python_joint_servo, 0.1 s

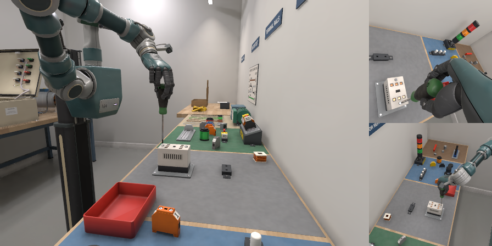R joints 147 40 -120 128 93 -89 110, 433 -133 264, 1 -3 -100, 83 -56 2, 25, tips 16 27 124, 23 67 125, 6 66 125, -10 43 56, -22 42 51. Torso joints 598. Base. Camera 713 -770 302, -30 94 -19, 95 30 0
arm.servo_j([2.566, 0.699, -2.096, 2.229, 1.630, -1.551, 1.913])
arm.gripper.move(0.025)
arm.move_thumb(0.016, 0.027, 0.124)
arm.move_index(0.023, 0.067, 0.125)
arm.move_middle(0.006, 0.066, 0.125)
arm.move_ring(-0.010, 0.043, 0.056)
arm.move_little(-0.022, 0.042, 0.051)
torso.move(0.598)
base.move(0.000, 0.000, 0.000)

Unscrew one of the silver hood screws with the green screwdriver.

arm.servo_j([2.559, 0.704, -2.101, 2.244, 1.614, -1.544, 1.925])
arm.gripper.move(0.010)
arm.move_thumb(0.019, 0.052, 0.116)
arm.move_index(0.022, 0.054, 0.121)
arm.move_middle(0.006, 0.056, 0.121)
arm.move_ring(-0.011, 0.044, 0.056)
arm.move_little(-0.022, 0.042, 0.050)
